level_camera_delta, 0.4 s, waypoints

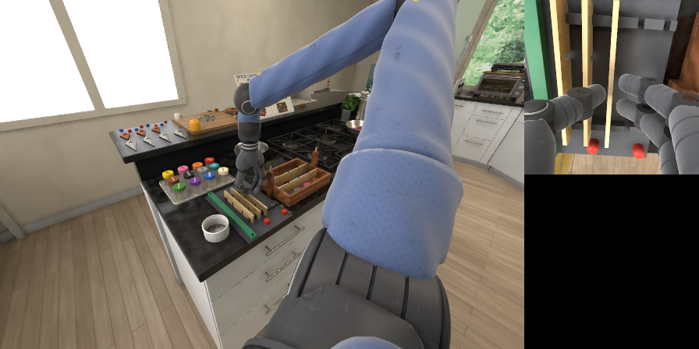R -47 475 660, -1 100 0, 77 1 64, 13, tips 0 -18 176, 15 17 178, -15 17 178. Base. Head -59 31. Camera 544, 0 52 85, 100 0 0

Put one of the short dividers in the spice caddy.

R503522499500500500501t500500500i500500500m500499500 B500501500
